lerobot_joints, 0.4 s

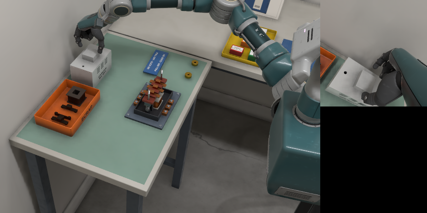R joints 114 46 -115 69 87 -57 36, 711 -311 123, 1 1 -100, 98 -18 1, 39, tips 15 10 124, 15 83 125, 7 44 74, -10 40 66, -21 39 59. Torso joints 528. Base. Camera 294 740 977, 11 -70 -71, -97 -22 7
{"j1.pos": 113.7, "j2.pos": 45.7, "j3.pos": -115.4, "j4.pos": 69.3, "j5.pos": 87.0, "j6.pos": -56.7, "j7.pos": 36.5, "grip.pos": 40, "thumb_x.pos": 15.1, "thumb_y.pos": 10.1, "thumb_z.pos": 124.2, "index_x.pos": 15.3, "index_y.pos": 83.4, "index_z.pos": 125.2, "middle_x.pos": 6.6, "middle_y.pos": 43.8, "middle_z.pos": 73.8, "ring_x.pos": -9.5, "ring_y.pos": 40.4, "ring_z.pos": 66.0, "little_x.pos": -21.3, "little_y.pos": 39.0, "little_z.pos": 59.4, "t1.pos": 527.9, "forward.pos": 0.0, "left.pos": 0.0, "turn_left.pos": 0.0}

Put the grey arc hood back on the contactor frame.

{"j1.pos": 113.0, "j2.pos": 46.0, "j3.pos": -115.5, "j4.pos": 69.8, "j5.pos": 86.3, "j6.pos": -55.9, "j7.pos": 37.2, "grip.pos": 40, "thumb_x.pos": 15.4, "thumb_y.pos": 9.7, "thumb_z.pos": 124.2, "index_x.pos": 15.3, "index_y.pos": 83.8, "index_z.pos": 124.7, "middle_x.pos": 6.6, "middle_y.pos": 43.5, "middle_z.pos": 73.6, "ring_x.pos": -9.5, "ring_y.pos": 40.4, "ring_z.pos": 65.5, "little_x.pos": -21.2, "little_y.pos": 39.0, "little_z.pos": 59.4, "t1.pos": 527.9, "forward.pos": 0.0, "left.pos": 0.0, "turn_left.pos": 0.0}
